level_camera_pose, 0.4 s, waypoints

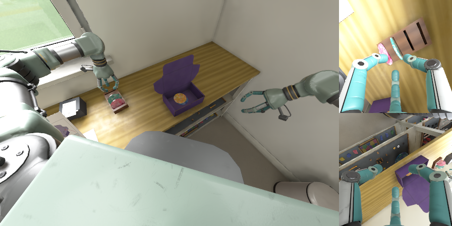R 394 484 321, -56 82 13, -78 -57 25, 62, tips 0 -39 147, 34 20 146, -34 19 146. L -359 501 476, -13 99 -10, -61 0 79, 37, tips 0 27 147, 23 -13 147, -23 -14 147. Base. Head 15 59. Camera 664, 0 86 51, 100 0 0
R598621330444582513422443525062t500500500i500500500m500500500 L410625369487599490439500579037t500500500i500500500m500500500 B500500500 E500500

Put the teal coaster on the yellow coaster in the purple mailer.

R599621330444582513422443525062 L409645368486599490439500579037 E499500
